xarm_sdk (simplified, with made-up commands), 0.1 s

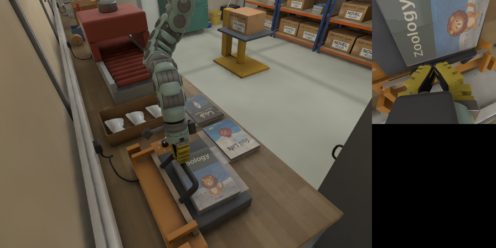R 582 80 135, 26 15 -95, 68 67 29, 0. Camera 983 256 630, -72 -27 -64, -30 95 -7
arm.set_servo_cartesian([582.1, 80.0, 134.6, 163.1, 4.1, 133.4])
arm.set_gripper_position(0)

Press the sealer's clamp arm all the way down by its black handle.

arm.set_servo_cartesian([579.9, 79.2, 124.7, 162.9, 3.7, 133.2])
arm.set_gripper_position(2)
